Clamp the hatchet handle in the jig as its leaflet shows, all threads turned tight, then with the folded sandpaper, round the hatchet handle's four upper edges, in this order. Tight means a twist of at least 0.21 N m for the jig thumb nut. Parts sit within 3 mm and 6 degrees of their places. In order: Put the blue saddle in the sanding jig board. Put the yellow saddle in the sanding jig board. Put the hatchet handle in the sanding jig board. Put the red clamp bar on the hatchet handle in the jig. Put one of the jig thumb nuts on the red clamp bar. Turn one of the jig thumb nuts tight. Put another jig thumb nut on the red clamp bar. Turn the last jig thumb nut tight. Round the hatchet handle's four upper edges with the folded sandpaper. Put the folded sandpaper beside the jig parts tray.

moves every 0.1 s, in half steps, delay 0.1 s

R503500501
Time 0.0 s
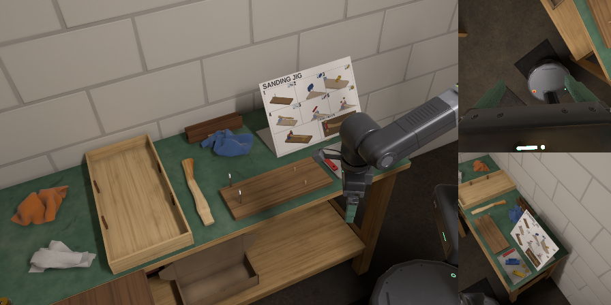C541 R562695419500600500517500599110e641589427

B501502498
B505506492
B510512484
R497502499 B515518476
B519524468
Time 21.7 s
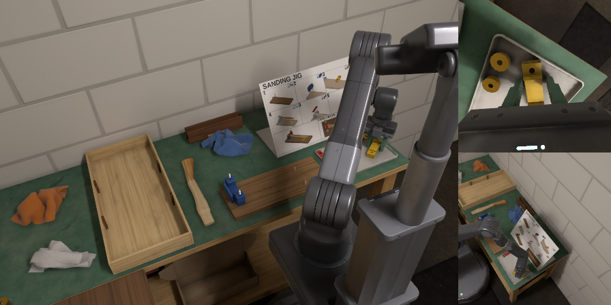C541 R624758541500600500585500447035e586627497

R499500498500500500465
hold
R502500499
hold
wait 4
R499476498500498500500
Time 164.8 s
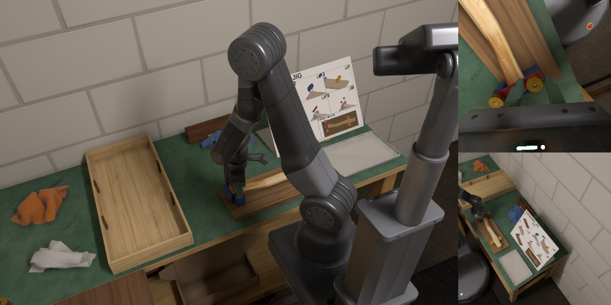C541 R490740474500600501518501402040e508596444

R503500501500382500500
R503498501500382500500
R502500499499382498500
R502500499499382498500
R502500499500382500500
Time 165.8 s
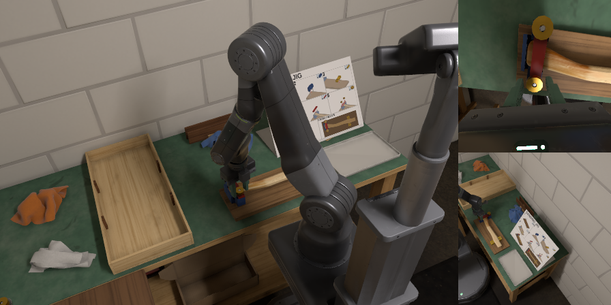C541 R490740474500600501566500575040e508596444

R503500501502382499500
R503500501501382497500
R502498499499382498500
R502498499500382500500
R503500501500382500500
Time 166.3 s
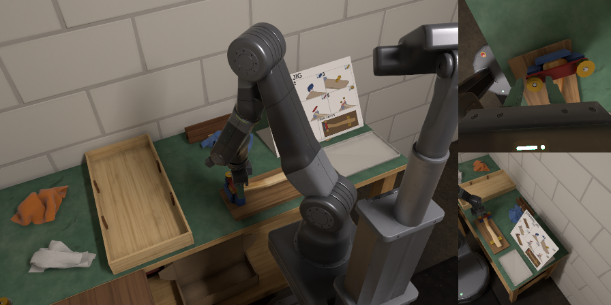C541 R490740474500600501462500592040e508595444

R503500501500382500500
R502500499500382500500
R502500499500382500500
R502500499499382498500
R503500501500382500500
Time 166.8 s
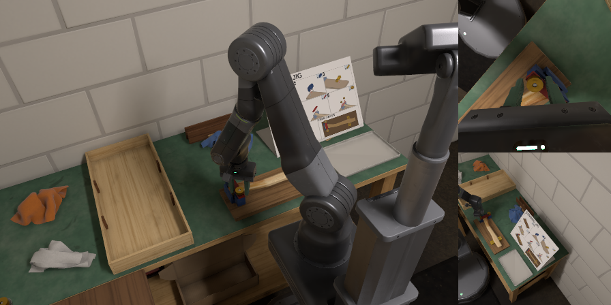C541 R490740474500600500400500506040e508596444

R503500501500388500500
R502498499500408500500
R502498499500434500500
R502500499500466500500
hold
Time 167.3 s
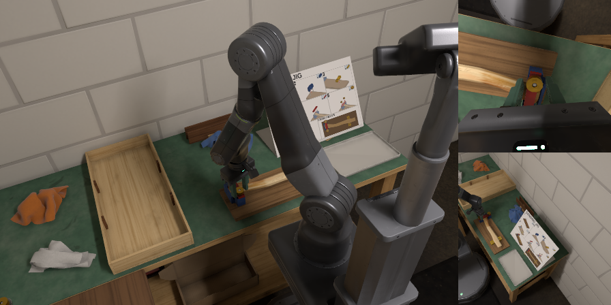C541 R490740474500600501429501430040e508596444

hold
hold
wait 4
R500500500500500500460
hold
R503500501
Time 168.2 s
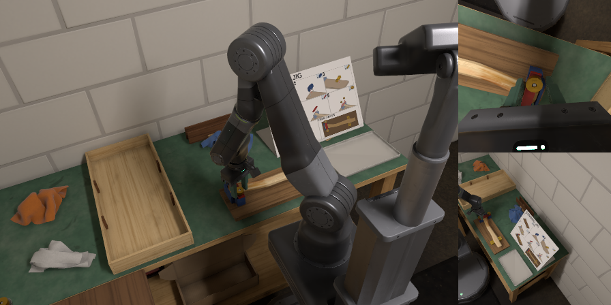C541 R490740474501600500430501429030e507596444

hold
R503500501501506502500
R503500501501530502500
R503500501500558500500
R502500499500588500500
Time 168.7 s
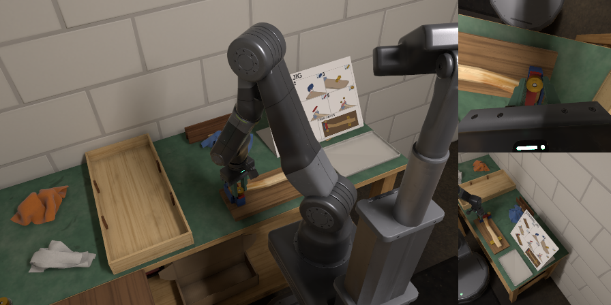C541 R490740474500600501415501447029e508596444

R502500499501608502500
R503500501501616502500
R503500501501618502500
R503500501501618502500
R503500501501618502500
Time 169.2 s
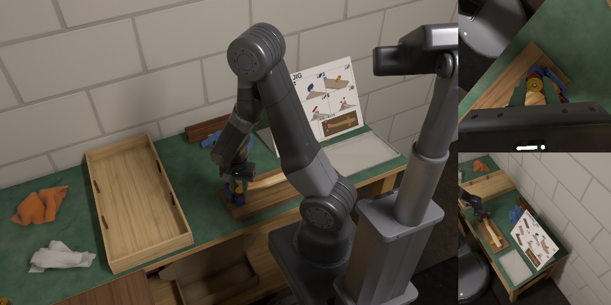C541 R490740474501600501413500549029e507596444

R502500499501618502500
R503500501501618502500
R503500501501618502500
R503500501503618501500
R503500501503618501500
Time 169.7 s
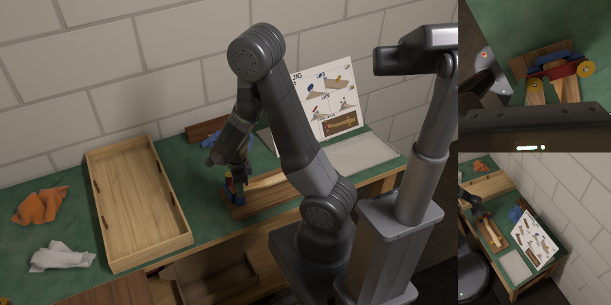C541 R490740474501600500505500600029e507596444

R503500501503618501500
R503500501503618501500
R503500501503618501500
R503500501503618501500
R503500501503618501500
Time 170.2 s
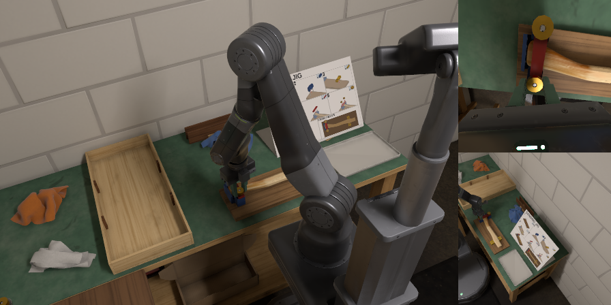C541 R490740474500600500592500539029e507596444

R503500501500618500500
R503500501500618500500
R503500501501620502500
R503500501501620502500
R503500501501618502500
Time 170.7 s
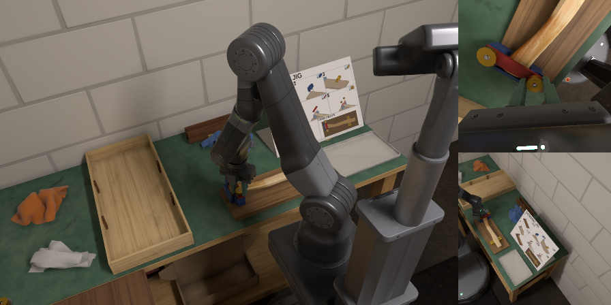C541 R490740474500600500575500434029e507596444

R503500501501618502500
R503500501501618502500
R503500501503612501500
R503500501503592501500
R503500501503568501500
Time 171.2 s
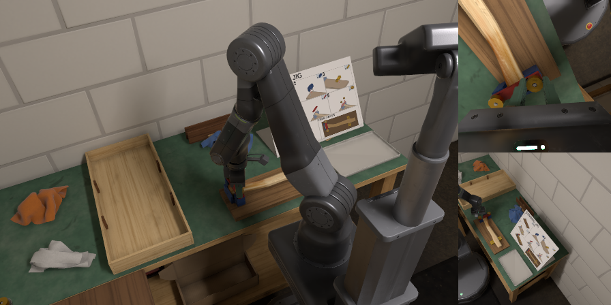C541 R490740474500600500482500402029e507596444

R503500501503536501500
hold
hold
R503500501502500499511
hold
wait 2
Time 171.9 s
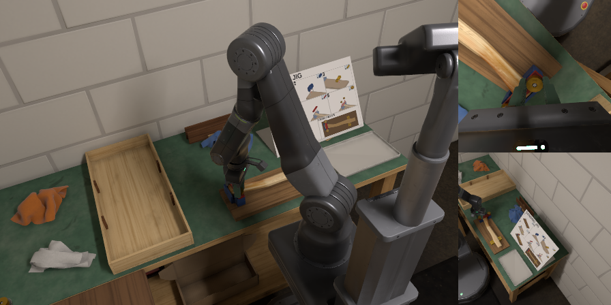C541 R490740474500600500466500406035e507596444

hold
hold
R502500499500494500500
R502500499500470500500
R502500499500442500500
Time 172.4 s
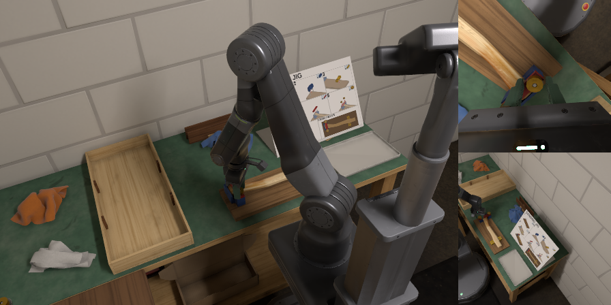C541 R490740474500600501476501403040e507596444

R502500499500412500500
R503500501500392500500
R503500501499384498500
R502500499499382498500
R502500499500382500500
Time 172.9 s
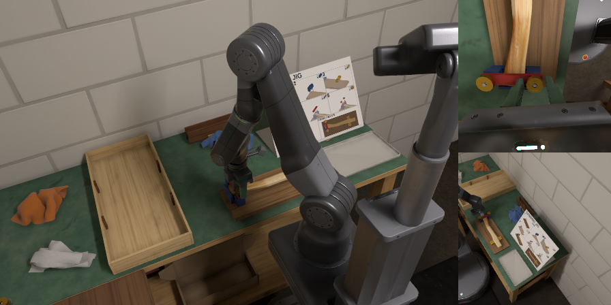C541 R490741474501600501567500426040e507596444

R503498501500382500500
R503498501499382498500
R502500499499382498500
R502500499500382500500
R502500499500382500500
